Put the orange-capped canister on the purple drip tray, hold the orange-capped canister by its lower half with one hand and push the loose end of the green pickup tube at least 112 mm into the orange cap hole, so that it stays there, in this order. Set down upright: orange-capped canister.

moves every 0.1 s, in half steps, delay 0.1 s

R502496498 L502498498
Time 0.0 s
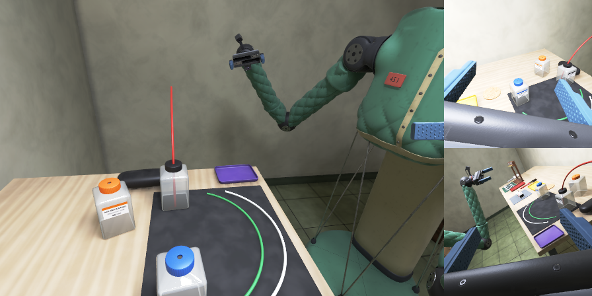C526 R522527491495510401403524508110e600614585 L553521304402513518521532592110e639627336

L496502501
L486506507499502496500
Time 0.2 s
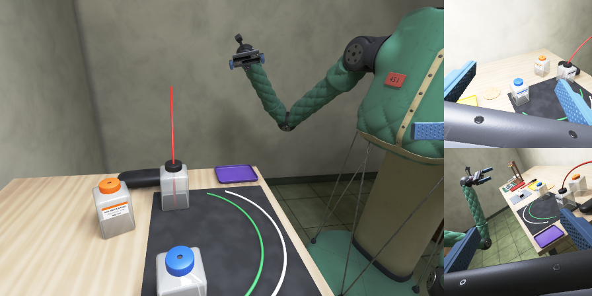C526 R522527491495510401403524508110e600614585 L552521304402513518521532592110e639627336

L468514516498506491500
L449524522495508487500
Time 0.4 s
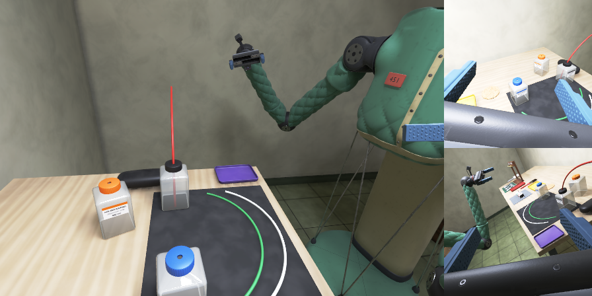C526 R522527491495510401403524508110e600614585 L547523306404517520525532591110e638626335

R504498499 L430534531493510482500
L417540536492512478500
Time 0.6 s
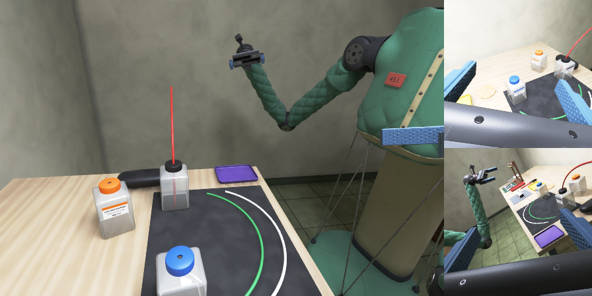C526 R522527491495510401403524508110e600614585 L538528310406525524531533589110e637625334

L410544541493514476500
L410542539493512476500
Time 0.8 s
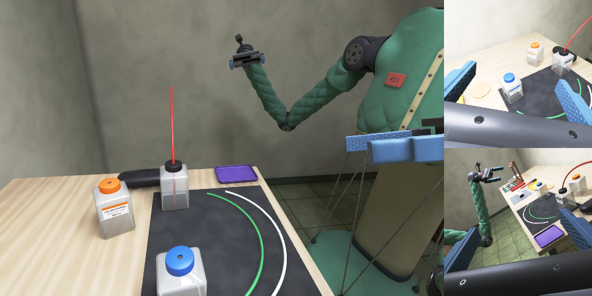C526 R522527491495510401403524508110e600614585 L529532314410534527538532587110e633623332

L408544540493512476500
L410542541493514476500
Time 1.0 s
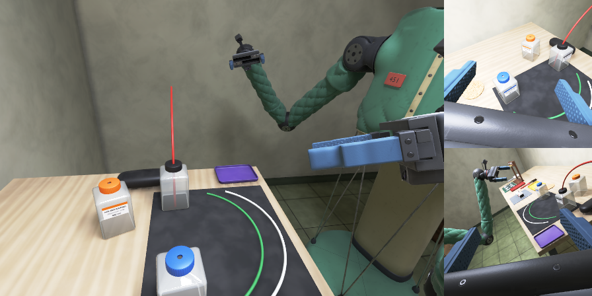C526 R522527491495510401403524508110e600614585 L521536318413540529543531585110e629620331

L410542541493514474500
L410542539491512476500
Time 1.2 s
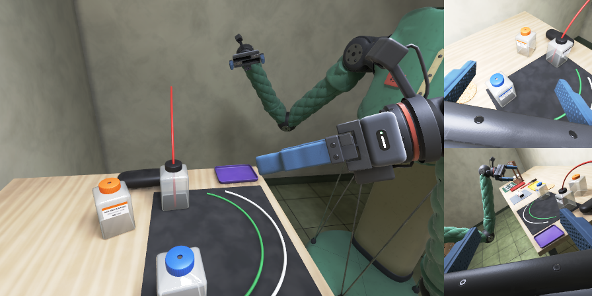C526 R522527491495510401403524508110e600614585 L511541322419549533551529581110e624616330

L412542539491512476500
L410542541493514476500
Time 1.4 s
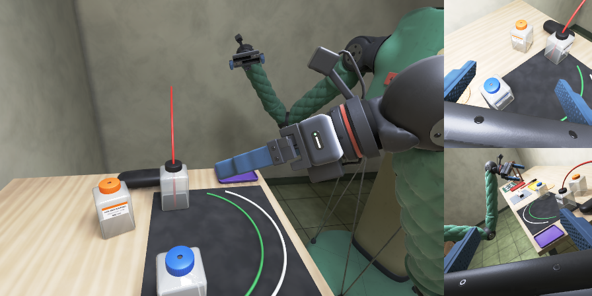C526 R522527491495510401403524508110e600614585 L501546327426558534557527578110e618612329

L412540539493514476500
L410540541493514476500
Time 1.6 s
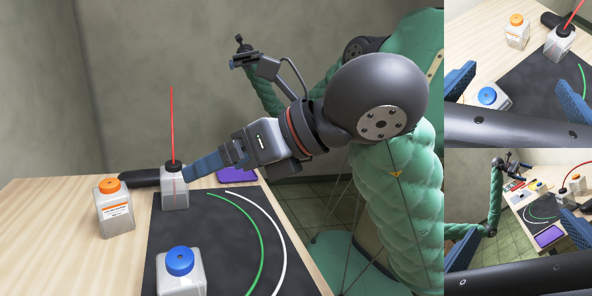C526 R522527491495510401403524508110e600614585 L491551331433565537563523574110e612607329

L410540539493512476500
L410540539493512476500
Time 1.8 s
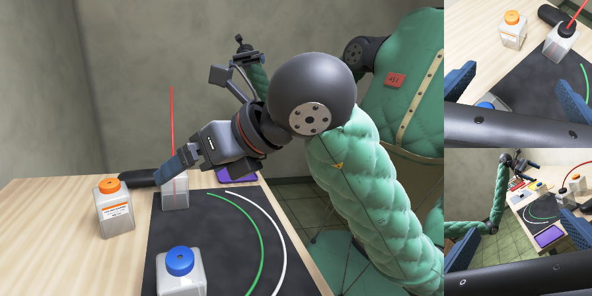C526 R522527491495510401403524508110e600614585 L481556335441572538569519570110e605601330

L410540539491514476500
L413538537490514478500
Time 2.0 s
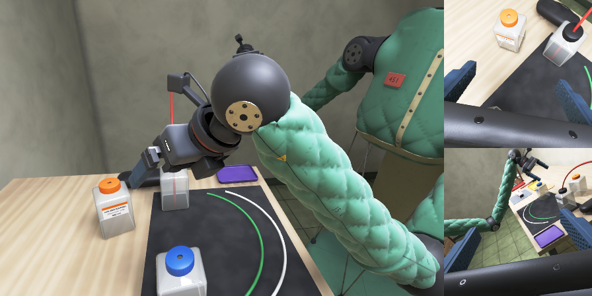C526 R522527491495510401403524508110e600614585 L471561340451578538574515566110e597595332

L412538539492512478500
L415538536492512478500
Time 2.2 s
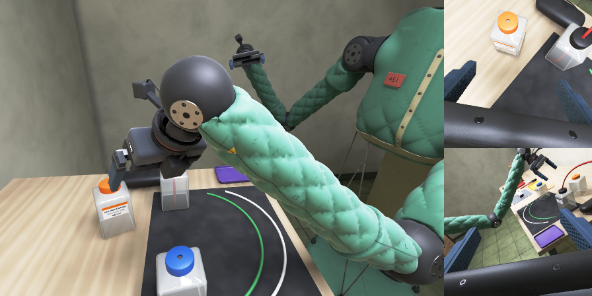C526 R522527491495510401403524508110e600614585 L459567345462584538579509560110e589588335

L421534535492512478500
L431528529493510482500
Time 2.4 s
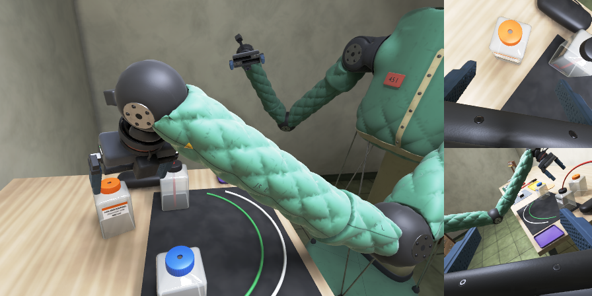C526 R522527491495510401403524508110e600614585 L450571349471588537583503556110e581579338

L446520524495508487500
L466510516496504491500
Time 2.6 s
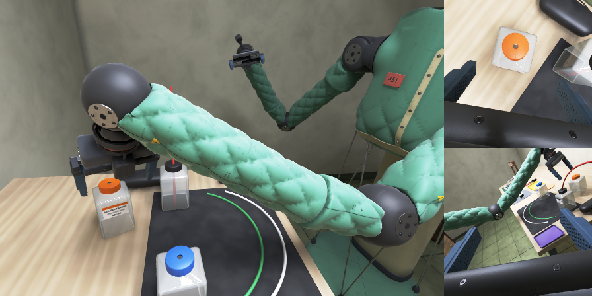C526 R522527491495510401403524507110e600614585 L446573351475590537584501554110e576572341

L482504507
hold
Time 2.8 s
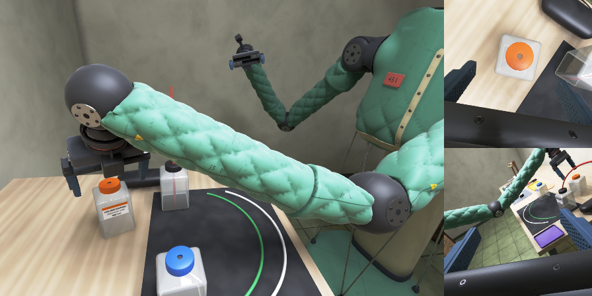C526 R522527491495510401403524508110e600614585 L443574352477591536584500554110e574569343

R502496498
hold
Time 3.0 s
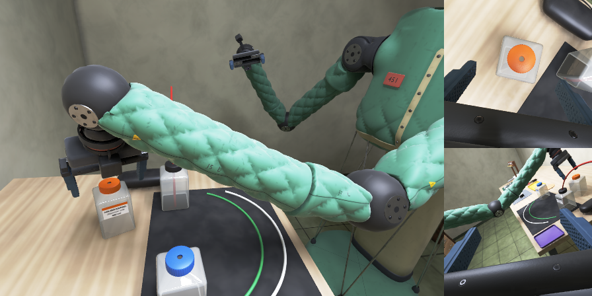C526 R522527491495510401403524508110e600614586 L443574352477591536584500554110e574569343

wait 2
L504496501
L506494499
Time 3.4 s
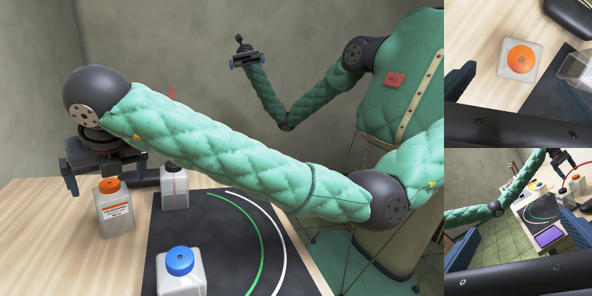C526 R522527491495510401403524508110e600614586 L443574352477591536584500554110e574569343

L507492497
hold
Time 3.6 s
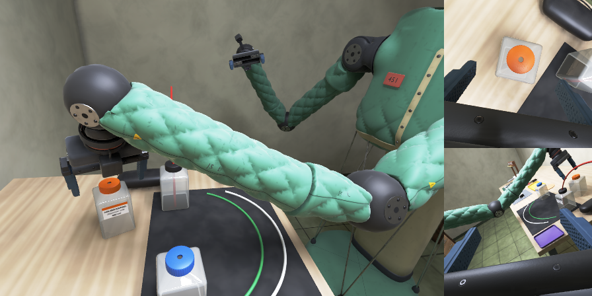C526 R522527491495510401403524507110e600614586 L443573352477591536584500554110e574569343

hold
hold
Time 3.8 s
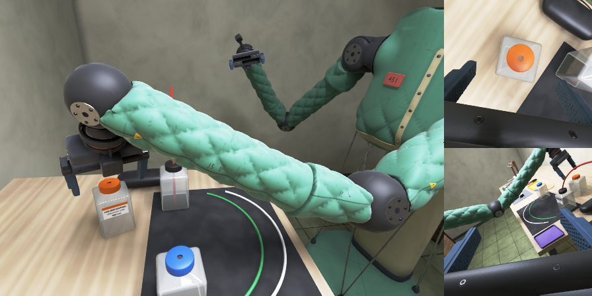C526 R522527491495510401403524507110e600614586 L443573352477591536584500554110e574569343

L499506504
L496518509
L492536517
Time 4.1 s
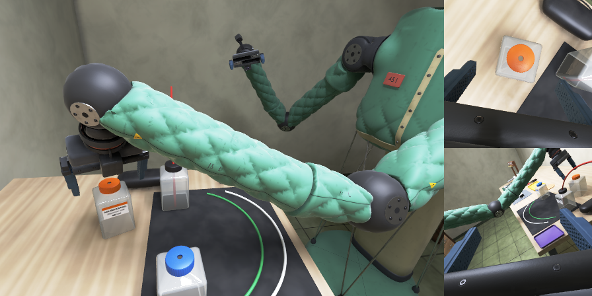C526 R522527491495510401403524508110e600614586 L443574352477591536584500554110e574570343

L490546520
L487556522
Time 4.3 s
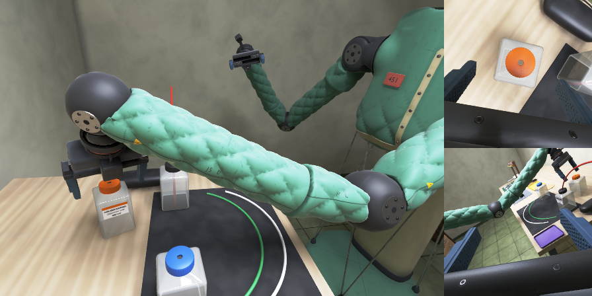C526 R522527491495510401403524508110e600614586 L441581355477591536584500554110e574571345

L487556522500500500500
L490546520
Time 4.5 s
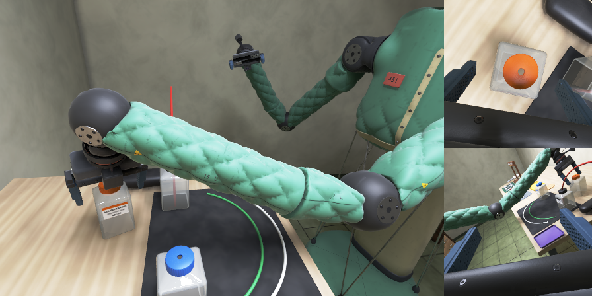C526 R522527491495510401403524508110e600614586 L440587357477591536584500554110e573573348

L495534515
L498522510500500500500
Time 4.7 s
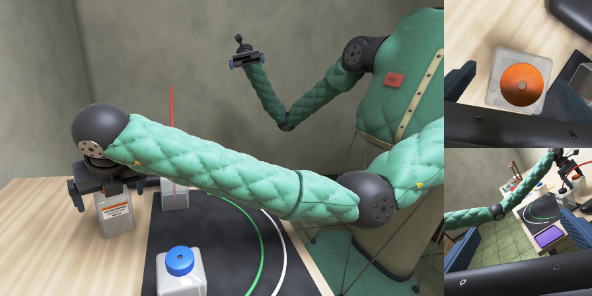C526 R522527491495510401403524507110e600614586 L439591359477591536584500554110e573574349

L499512504
hold
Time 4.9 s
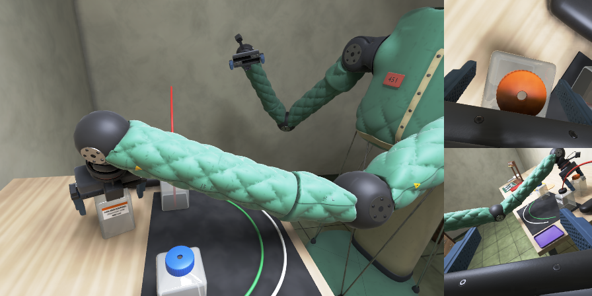C526 R522527491495510401403524508110e600614586 L438593360478591536584499554110e573574350

hold
L504496501
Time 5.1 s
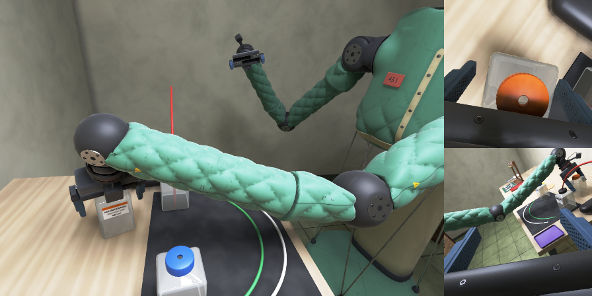C526 R522527491495510401403524508110e600614586 L438593360478591536584500554110e573574350

hold
L502498498500500500460
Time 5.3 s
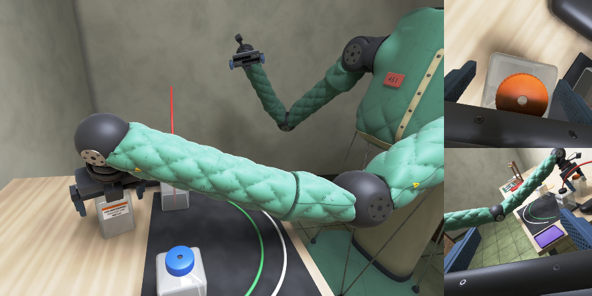C526 R522527491495510401403524508110e600614586 L438593360478591536584500554110e573574350

L502496498500500500460
L502496498500500500460
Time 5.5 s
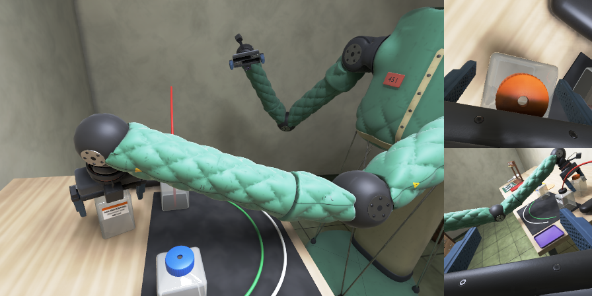C526 R522527491495510401403524508110e600614586 L438594360478591536584500554107e573574350

L504496501500500500460e492484498
L504496501500500500460
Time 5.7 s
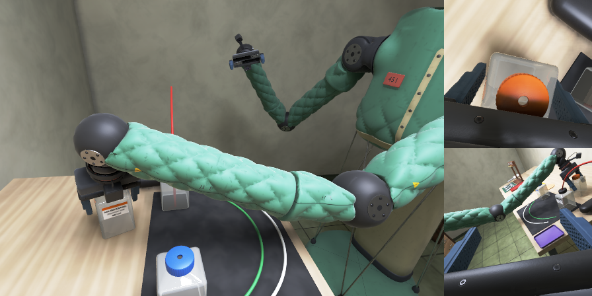C526 R522527491495510401403524508110e600614586 L438594360478591536584499554070e573574349

L502496498500500502460
L502494498500500500490
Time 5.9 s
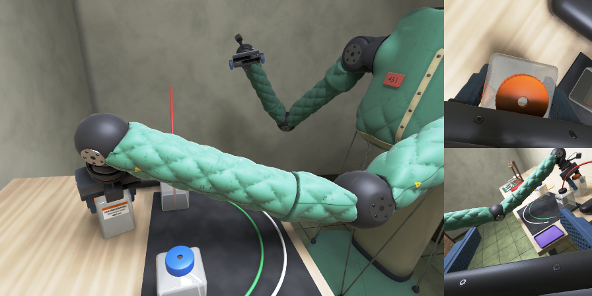C526 R522527491495510401403524508110e600614586 L438594360477591535584500554070e573574349

L504488499500500500490
L506478501500500500490
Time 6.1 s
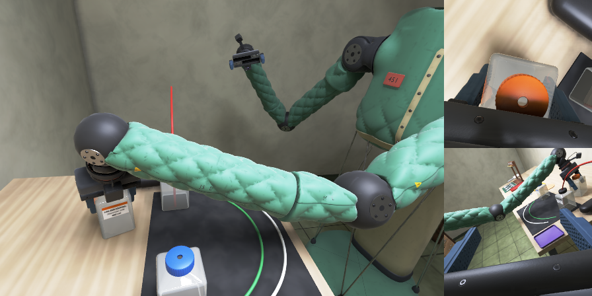C526 R522527491495510401403524508110e600614586 L438593360478591535584500554070e573573349

L510460502
L515442505
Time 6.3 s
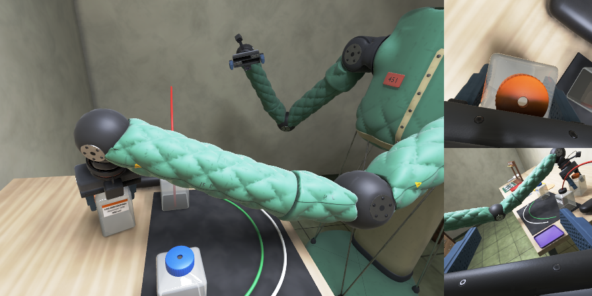C526 R522527491495510401403524508110e600614586 L439589360478591535584500554070e573573349

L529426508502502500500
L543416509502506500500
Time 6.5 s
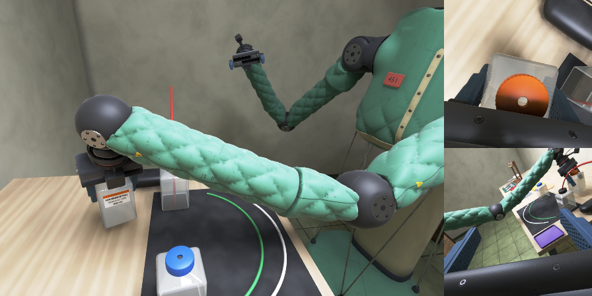C526 R522527491495510401403524507110e600614586 L441582361478591536584500554070e574573348

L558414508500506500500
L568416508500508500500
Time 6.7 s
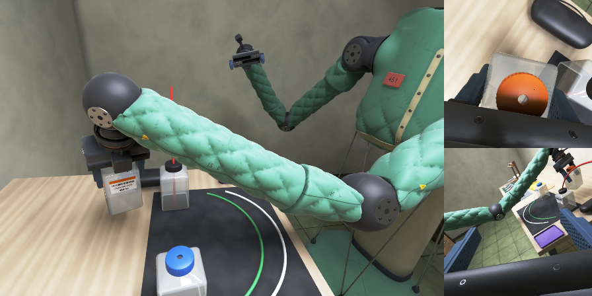C526 R522527491495509401403524507110e600614586 L447573362478591536586500552070e575574346

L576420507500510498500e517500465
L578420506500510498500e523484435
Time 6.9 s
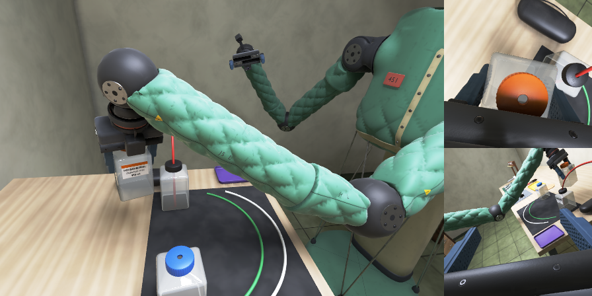C526 R522527491495509401403524507110e600614585 L455565363479591536587501549070e577576342

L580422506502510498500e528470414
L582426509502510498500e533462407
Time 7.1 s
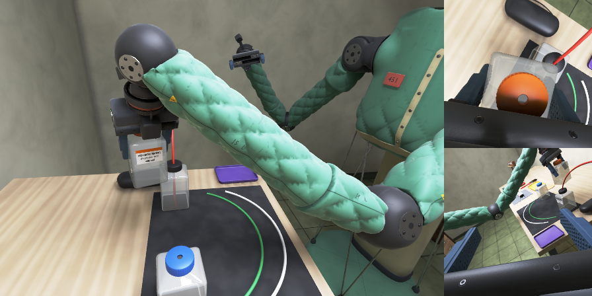C526 R522527491495510401403524508110e600614585 L465555364481591537589501545070e581573333

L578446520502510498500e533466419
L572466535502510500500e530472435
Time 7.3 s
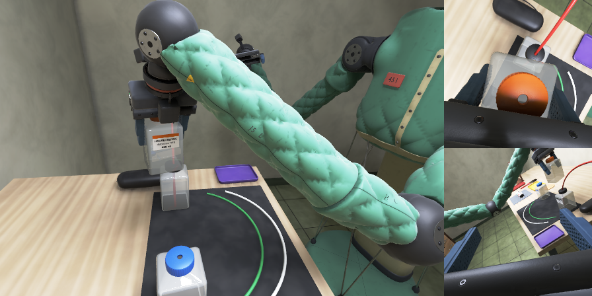C526 R522527491495510401403524508110e600614586 L471551366482591537590501543070e585570323

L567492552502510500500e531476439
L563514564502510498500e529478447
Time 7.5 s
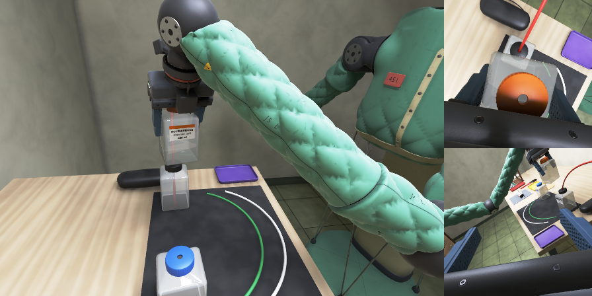C526 R522527491495509401403524508110e600614585 L480550373483591538592501539070e589567316

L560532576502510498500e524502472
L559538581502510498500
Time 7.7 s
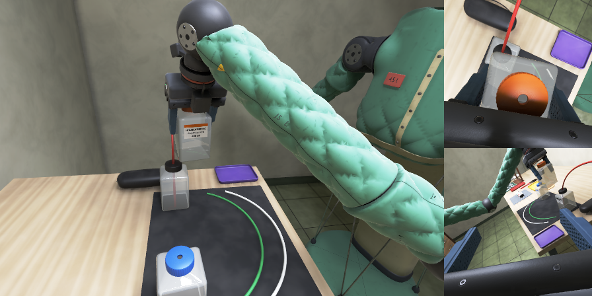C526 R522527491495510401403524508110e600614585 L484553379484591539593501536070e592567312

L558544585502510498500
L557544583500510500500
